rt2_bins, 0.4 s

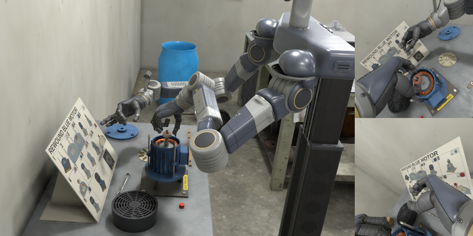R 576 -47 239, -20 96 -21, 98 20 -1, 22, tips 15 26 124, 21 63 125, 4 64 125, -18 145 98, -39 124 84. L 433 1 228, -1 -9 -100, -97 26 -1, 36, tips 15 -21 124, 24 -72 126, 6 -73 125, -10 -40 63, -22 -39 55. Base. Camera 413 1313 898, -1 -90 -43, -100 -2 5

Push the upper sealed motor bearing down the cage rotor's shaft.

0 128 128 128 128 128 128 195 128 128 128 128 128 128 128 128 128 128 128 128 128 128 128 128 127 130 128 128 128 184 128 121 128 128 135 128 128 135 129 128 128 129 129 128 130 128 128 128
